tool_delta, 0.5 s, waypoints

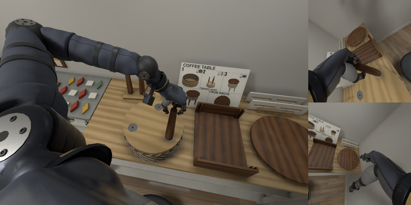R 478 191 54, 0 100 0, 60 0 80, 96, tips 15 -12 123, 21 106 124, 4 106 125, -13 107 122, -28 104 102. L 76 476 328, -1 100 0, -100 -1 9, 18, tips 15 -23 124, 15 -70 126, 7 -43 74, -10 -40 66, -22 -40 59. Base. Head 37 52. Camera 1642, 0 78 62, 100 0 0

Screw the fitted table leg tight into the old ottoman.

R500500500t500500500 L500499500501501416501t500499500i500500500m500500500r500500500l501501501 B500500500 E500500
